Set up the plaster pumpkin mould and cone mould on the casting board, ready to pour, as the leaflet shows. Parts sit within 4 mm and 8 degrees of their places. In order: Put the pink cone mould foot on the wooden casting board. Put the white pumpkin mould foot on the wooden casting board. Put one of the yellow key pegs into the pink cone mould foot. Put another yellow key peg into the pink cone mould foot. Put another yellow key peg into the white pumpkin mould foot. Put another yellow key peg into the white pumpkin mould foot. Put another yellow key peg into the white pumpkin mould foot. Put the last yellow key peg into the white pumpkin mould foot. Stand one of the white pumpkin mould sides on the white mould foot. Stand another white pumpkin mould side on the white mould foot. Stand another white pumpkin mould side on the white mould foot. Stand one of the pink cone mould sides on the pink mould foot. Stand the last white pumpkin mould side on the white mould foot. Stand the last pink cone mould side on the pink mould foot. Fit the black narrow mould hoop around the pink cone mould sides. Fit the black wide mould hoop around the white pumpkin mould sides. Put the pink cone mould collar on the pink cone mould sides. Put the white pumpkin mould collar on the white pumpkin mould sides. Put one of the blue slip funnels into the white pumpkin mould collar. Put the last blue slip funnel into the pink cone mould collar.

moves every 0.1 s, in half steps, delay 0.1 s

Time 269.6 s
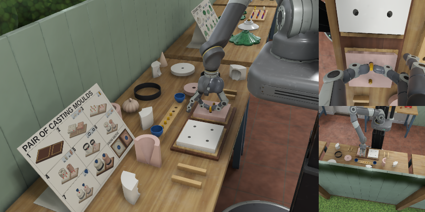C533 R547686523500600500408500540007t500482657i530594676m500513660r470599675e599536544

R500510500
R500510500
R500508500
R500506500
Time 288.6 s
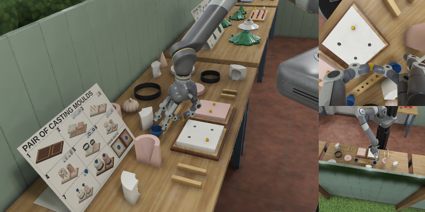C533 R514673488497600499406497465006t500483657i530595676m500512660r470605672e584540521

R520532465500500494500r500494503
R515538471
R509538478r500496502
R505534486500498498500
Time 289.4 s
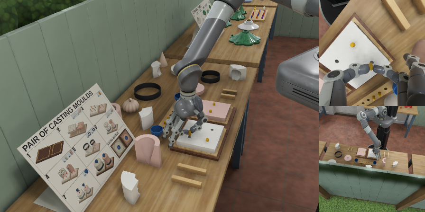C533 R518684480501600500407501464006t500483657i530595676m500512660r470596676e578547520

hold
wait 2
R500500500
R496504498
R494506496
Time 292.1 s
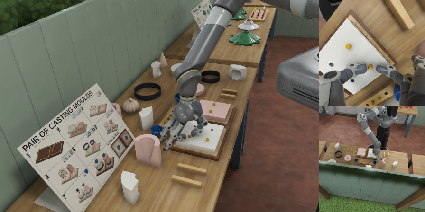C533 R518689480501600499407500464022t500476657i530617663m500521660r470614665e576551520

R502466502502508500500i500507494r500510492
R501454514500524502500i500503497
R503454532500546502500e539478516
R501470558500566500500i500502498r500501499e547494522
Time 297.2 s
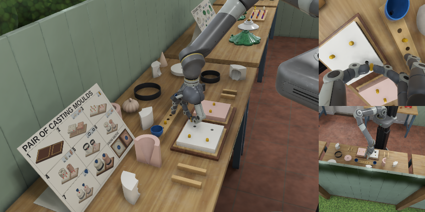C533 R525683499499600501449499586007t500482658i530596676m500512660r470595676e595551528

hold
R500500500498500500500
hold
hold
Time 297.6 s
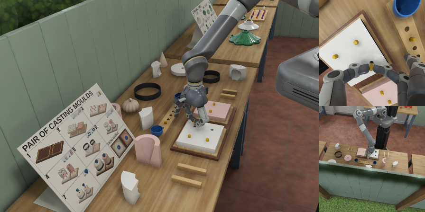C533 R526684498500600500449500586007t500482658i530596676m500512660r470595676e595551528

hold
hold
hold
R500504500
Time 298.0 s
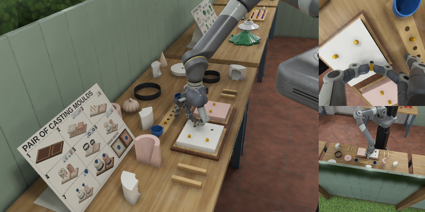C533 R526684498500600500449500586007t500482658i530596676m500512660r470595676e596551528

R500510500
R498512500
R498510500
R500510500
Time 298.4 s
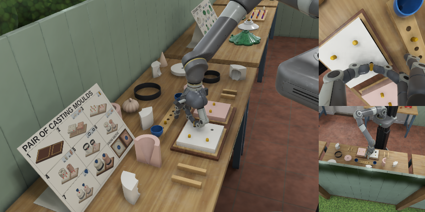C533 R526686498500600500449500586007t500482658i530596676m500512660r470595676e595553528

R500510500
R500512500
R500512500
R502508500
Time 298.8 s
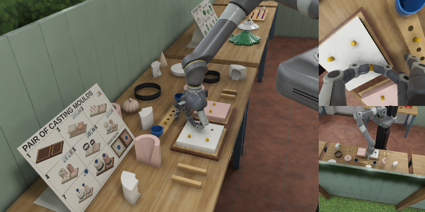C533 R526689498500600500449500586007t500482658i530596676m500512660r470595676e594555528

hold
R500500500
hold
Rt500504498i500499501
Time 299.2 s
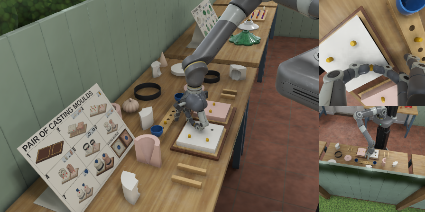C533 R526689498500600500449500586007t500482658i530596676m500512660r470595676e594555528

Rt500502499m500497499
Rt500499500i500500499m500500501
R500502500t500498500i500500499m500502500
Rt500497500m500503500
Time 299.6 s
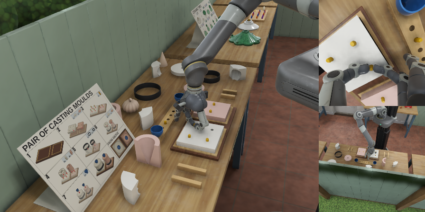C533 R526689498500600500449500586009t500481658i530595676m500513660r470595676e594555528

Rt500496500i500501500m500504500
Rt500494501i500509496m500508500r500510495
Rt500494501i500518490m500509500r500517491
Rt500494500i500520488m500508500r500519489
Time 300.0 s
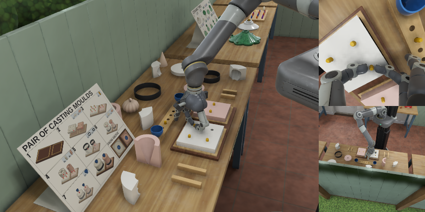C533 R526689498500600500449500586021t500476658i530604672m500520660r470604672e594555528

Ri500518488m500503500r500516489
R500488500i500512491m500499500r500511491
R500470500i500507494r500509492
R488464509500506500500t500503500i500504496m500499500r500506494
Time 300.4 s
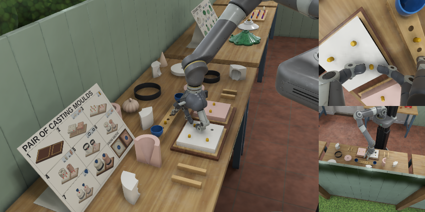C533 R526686498499600500449500586027t500472657i530622659m500522660r470620660e595553528

R467472521500514500500t500506499i500499501m500497498r500501500
R436490537500520500500t500502500i500502499m500499500r500502499e472516493
R412512548500528498500t500502500i500498502m500496499r500498502e453542488
R402526550500532498500t500503499i500492506m500494498r500495505e441554481
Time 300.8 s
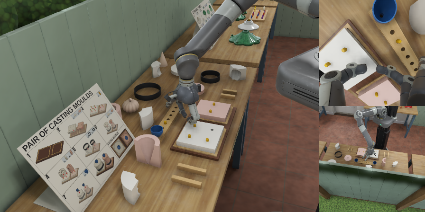C533 R513684505500600500463500593021t500476657i530624658m500520659r470623658e589556526

R402530546500530500500t500500501i500501499m500501501r500502498
R420524536502524502500r500503497
R445516523502516502500
R471510513r500504496
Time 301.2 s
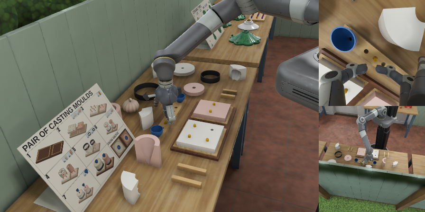C533 R495689513501600499481501598021t500476658i530624658m500521660r470621660e577565521

R490504506
R500500502502500502500
Rr500503497
hold
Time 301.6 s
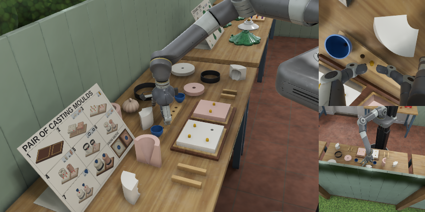C533 R494690514500600500481500598022t500476658i530624657m500521660r470621660e576566521

hold
R500500500
Rr500503497
hold
R500500500
Rr500503497
R500506500
R498518500r500506495
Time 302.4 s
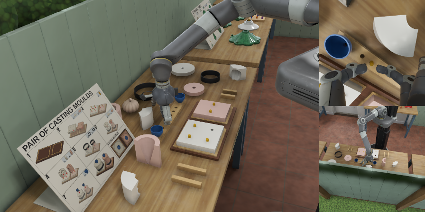C533 R494690514500600500481500598022t500476658i530624657m500521660r470618663e576566520

R498522500r500507494
R500518500r500505496
R500512500r500503497
hold
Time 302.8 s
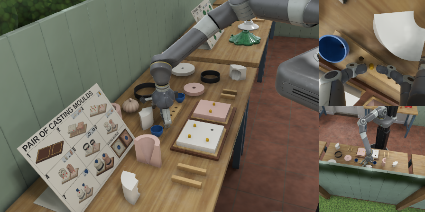C533 R494694514500600500481500598022t500476658i530624657m500521660r470623658e575569520

hold
Rt500501500m500499500
R502500500t500505500m500495500
R502502500
R500502500t500505500m500495500e506510502
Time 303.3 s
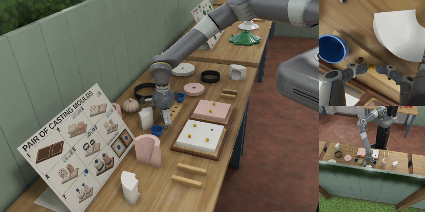C533 R494695514500600500481500598015t500479658i530624657m500517660r470625657e575569520

Rt500504500m500495500e506508502
Rt500503500m500495500
Rt500499500m500499500
Rt500500498i500499501m500498498r500498501
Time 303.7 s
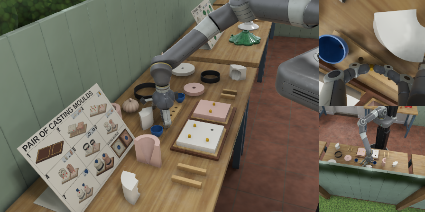C533 R494695514500600500481500598009t500482659i530624657m500514661r470625657e576570520

Rt500502497i500494505m500495496r500493506
Rt500504497i500493506m500493496r500493506
Ri500492506m500494497r500492506
R500496500t500504499i500492506m500494498r500492506
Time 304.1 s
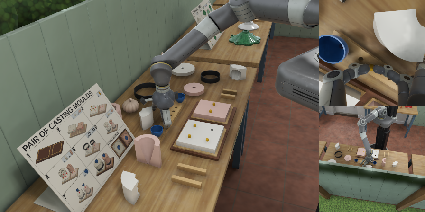C533 R494695514500600500481500598008t500482657i530618663m500513659r470617663e575570520

R502484498500502500500i500492506r500492506
R508470496500506500500i500492505r500492505
R531460487498524500500t500505498i500492505m500494497r500492505
R551460478498544500500i500492505m500493497r500492505
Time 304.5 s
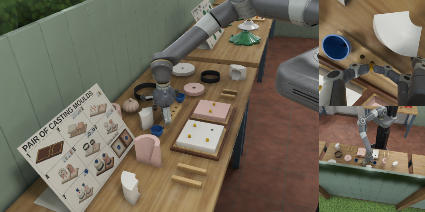C533 R497689513500600500490500599007t500482657i530608670m500513659r470607670e579565522

R563462473500558500500i500492505r500492505e553462524
R569464469500566498500i500492504r500491504e555466523
R572470467498568498500e557470521
R572476465498568500500e559474519
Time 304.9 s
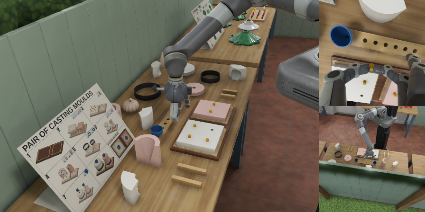C533 R512681506500600500537500593007t500482657i530598675m500513659r470597675e591557527

R574480465498568500500i500496501r500498501e559484517
R576486463498570498500e557492515
R576494463500570498500e553500512
R572500465500566500500e552506510
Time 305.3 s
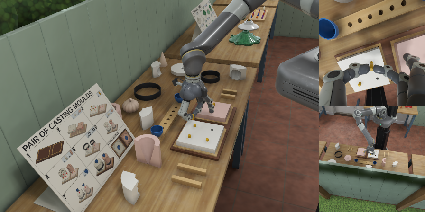C533 R526678499499600500575501566007t500482657i530594676m500513659r470595676e601554530

R555504473498550500500e544514508
R539510480498534498500e550546510
R529512483500528498500
R527510485500526500500e578624500
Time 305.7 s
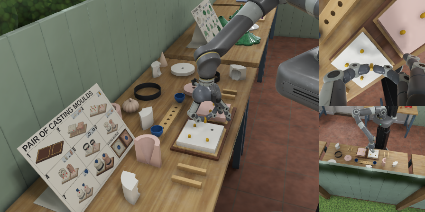C533 R538680493500600500594501533007t500482657i530594676m500513659r470595676e616564533

R529510485500526500500e587636490
R527518487500524500500e565618479
R521524489502518500500e543586478
R510518492502510498500e521548487
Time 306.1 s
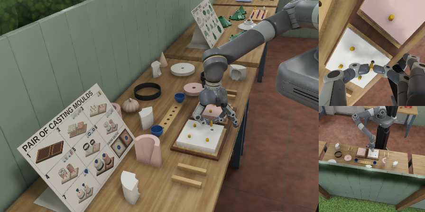C533 R544683490499600499599501516007t500482657i530594676m500513659r470595676e632589529

hold
hold
hold
hold
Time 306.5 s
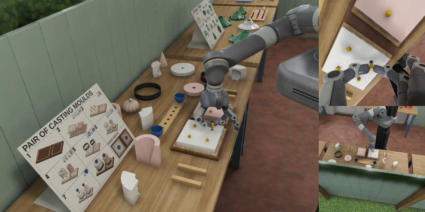C533 R544684490500600500599500514007t500482657i530594676m500513659r470595676e632591529

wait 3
R498504502
R498510502
R498512502
R500510502
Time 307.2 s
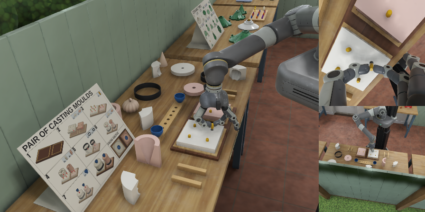C533 R544685490500600500599500515007t500482657i530594676m500513659r470595676e631592528

R500510500
R500512500
R500512500
R500510500
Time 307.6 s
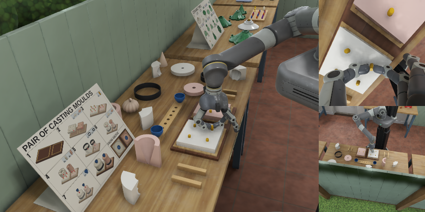C533 R544688490500600500599500515007t500482657i530594676m500513659r470595676e631593528

R500508500
hold
hold
R500500500
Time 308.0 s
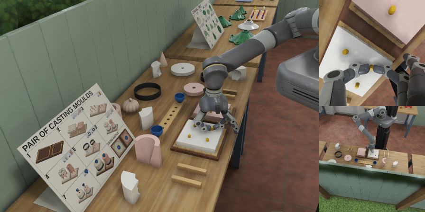C533 R544689490500600500599500515007t500482657i530594676m500513659r470595676e631594528

Rt500502500m500497499
Rt500499500m500501500
Rt500498500m500502500
Rt500497500m500503500
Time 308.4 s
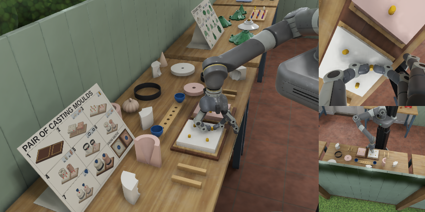C533 R544689490500600500599500515010t500481658i530594676m500514660r470595676e631594528

Rt500496500m500503500
Rt500494500i500511495m500506500r500511494
Ri500520489r500517491
Rt500497500m500504500r500517490
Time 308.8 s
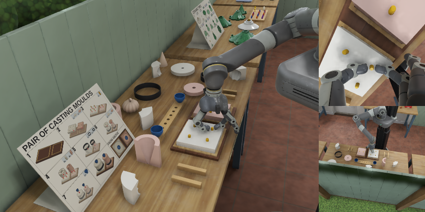C533 R544689490500600500599500515020t500476658i530604671m500520660r470604671e631594528

R500498500i500515490r500515490
R500482500t500501500i500511492r500513491
R500466500i500509493r500510493
R500460500i500507495r500506495
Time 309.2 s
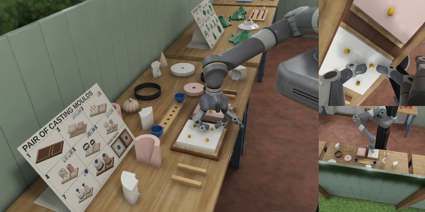C533 R544685490500600500599500515022t500476658i530620660m500521660r470622659e631592528

R500462500
R500478500r500502498
R500494500r500504496
hold
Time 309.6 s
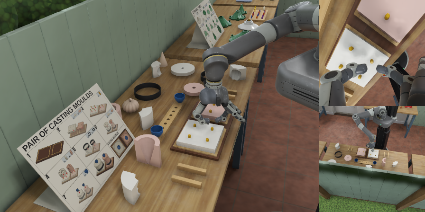C533 R544680490500600500599500515022t500476658i530625657m500521660r470622660e632588529

R500500500
hold
Rt500492508i500495504m500508507r500499500
Rt500474518i500485511m500529518r500488508
Rt500448520i500476516m500547519r500477514
Rt500446512i500472516m500553510r500480512
Rt500456501
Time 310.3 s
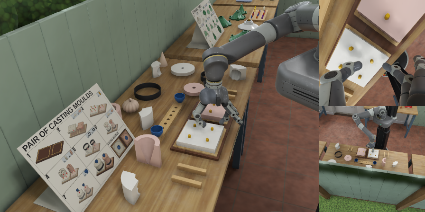C533 R544680490500600500599500515094t500442679i530606670m500559680r470603673e631588529

Rt500476496r500491503
Rt500489497m500510498r500493502
Rt500495498
R498496500500496500500t500502499i500495501m500498499r500495501
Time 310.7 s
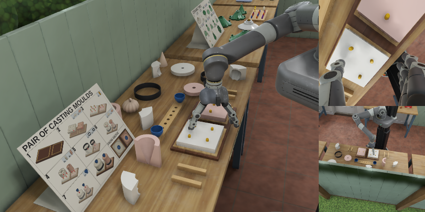C533 R544680490500600500599500515152t500409677i530591678m500588679r470591678e631588529

R490486504500476500500t500511499i500487500m500489499r500488500
R478474509500454502500t500511499i500488500m500489499r500488500e480466509
R467474515498432500500t500510499i500489499m500490499r500490499e465456510
R465480514498416500500t500508500i500489500m500488500r500489500e457448510
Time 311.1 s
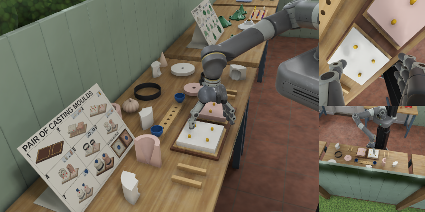C533 R540677492499600500592501539135t500419676i530578678m500577678r470578678e627582531

R463486516500410500500t500507500i500488500m500488500r500489500e454446508
R463488516500408500500t500507500i500488500m500488500r500488500e456448506
R461488516498408500500t500507500i500488500m500488500r500489500e454454502
R461490516498410502500t500508500i500488500m500488500r500489500
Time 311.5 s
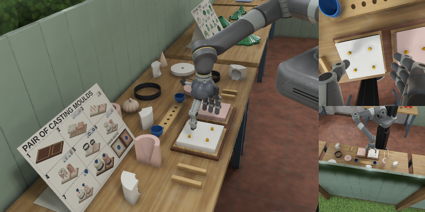C533 R533674495500600499553500585115t500426676i530566678m500564678r470566678e619572532

R461490516498410502500t500508500i500488500m500488500r500488500
R463492516500410500500t500510500i500488500m500488500r500488500e454464494
R461492516500410500500t500510500i500488500m500488500r500488500e454472492
R461494514500410500500t500511500i500495500m500495500r500490500e460472492
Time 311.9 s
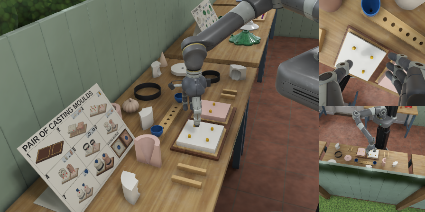C533 R524672498501600499486501599092t500435676i530551678m500550678r470552678e608563532

R463494516500410500500t500511500i500495500m500495500r500495500e458470490
R463494516500408500500t500511500i500496500r500496500e457472488
R461494516500410500500t500511500m500498500r500498500e461478488
R461496514500412500500t500501500i500499500m500498500r500498500e463486488
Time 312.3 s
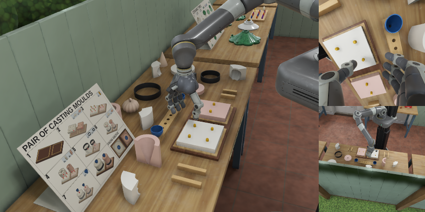C533 R515671502502600499420502560070t500449676i530543678m500542678r470543678e597556529

R463496514500414500500t500502500i500499500m500499500e464490488
R463496514500414500500t500501500e463490486
R463496516500414500500e467488486
R463498516500414500500e469492487
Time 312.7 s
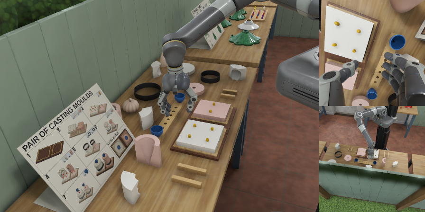C533 R507670505502600500400502497067t500452676i530542678m500541678r470542678e588554526

R463496516500412500500e469496487
R463496514502412500500t500502500e471496487
R463498514502414500500t500505499i500498500m500498500r500498500e467496484
R463500516502414500500t500508498i500496499m500496499r500496499e469496485
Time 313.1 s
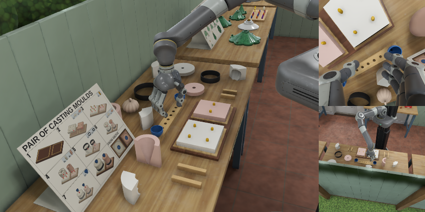C533 R498669509502600502424503436065t500453676i530541678m500541678r470541678e581553523

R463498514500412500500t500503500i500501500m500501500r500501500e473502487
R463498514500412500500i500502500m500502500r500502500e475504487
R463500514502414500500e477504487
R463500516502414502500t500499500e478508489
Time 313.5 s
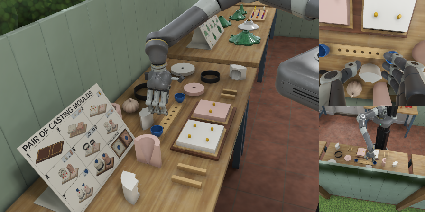C533 R490669512501600503480503402061t500457676i530541678m500541678r470541678e575553520

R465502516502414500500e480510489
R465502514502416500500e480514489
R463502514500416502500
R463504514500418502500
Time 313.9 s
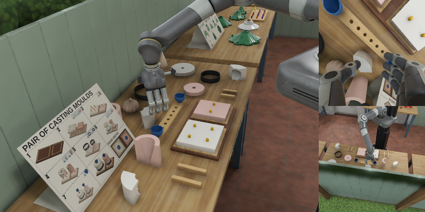C533 R483669515499600503537503407062t500456676i530542678m500541678r470542678e572556518

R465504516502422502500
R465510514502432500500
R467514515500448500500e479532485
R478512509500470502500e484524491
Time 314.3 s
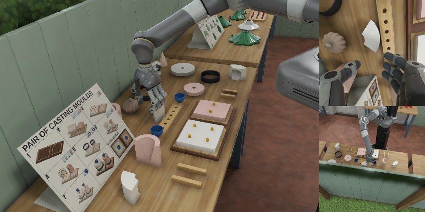C533 R474671519497600502585503447062t500456676i530542678m500541678r470542678e565561513

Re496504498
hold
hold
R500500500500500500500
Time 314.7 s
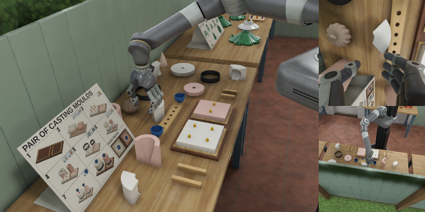C533 R472672520496600501589504455062t500456676i530542678m500541678r470542678e564562513

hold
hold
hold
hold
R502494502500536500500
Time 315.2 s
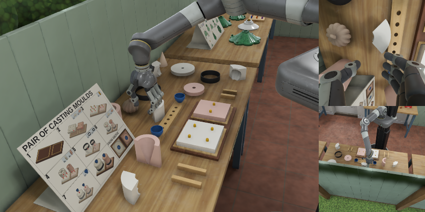C533 R472672520496600501589504455062t500456676i530542678m500541678r470542678e564562513

R504490504500574500500e504496502
R506490506500588500500
R508494508500590500500
R506494508500590500500
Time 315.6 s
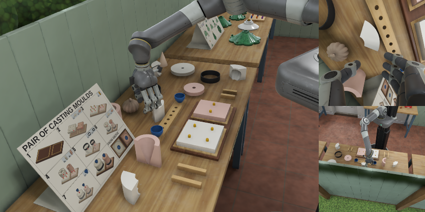C533 R473671521498600503546504411062t500456676i530542678m500541678r470542678e565560513

R506496506500592498500e500502498
R508498506500592498500
R508498508500590500500
R508496506500590500500
